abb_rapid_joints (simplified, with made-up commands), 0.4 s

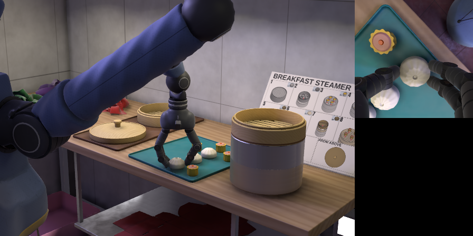R joints 5 125 -3 139 -64 25 33, 433 -492 854, -1 1 -100, -32 95 1, 45, tips 0 -34 177, 15 33 178, -15 34 178. Torso joints 435. Base. Camera -1017 -1061 1455, 89 35 -28, 37 -93 0
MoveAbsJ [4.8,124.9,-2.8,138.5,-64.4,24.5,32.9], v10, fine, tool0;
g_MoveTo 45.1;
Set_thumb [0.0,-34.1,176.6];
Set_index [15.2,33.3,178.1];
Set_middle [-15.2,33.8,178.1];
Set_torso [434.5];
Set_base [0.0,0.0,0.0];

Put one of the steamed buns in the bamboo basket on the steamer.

MoveAbsJ [10.8,128.4,-4.3,135.8,-66.5,31.5,28.4], v200, fine, tool0;
g_MoveTo 30.3;
Set_thumb [0.0,-26.4,174.8];
Set_index [15.2,26.2,176.9];
Set_middle [-15.2,27.7,177.1];
